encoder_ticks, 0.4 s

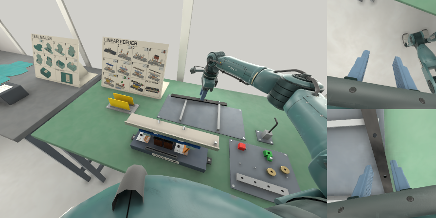R joints 78 38 -82 53 -95 83 -56, 601 -331 50, 2 7 -100, 94 -34 0, 34. L joints 122 89 -101 118 100 -108 4, 329 414 233, 1 0 -100, -43 -90 -1, 45. Torso joints 381. Base. Head -11 45. Camera 109 -15 491, 69 -14 -71, -19 -98 0
2937,2475,1119,2647,970,2993,1415,34,3432,3066,900,3392,3184,823,2099,45,381,0,0,2048,1922,2560

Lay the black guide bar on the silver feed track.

2916,2449,1119,2618,969,2966,1415,34,3432,3066,900,3392,3184,823,2099,45,381,0,0,2048,1922,2560
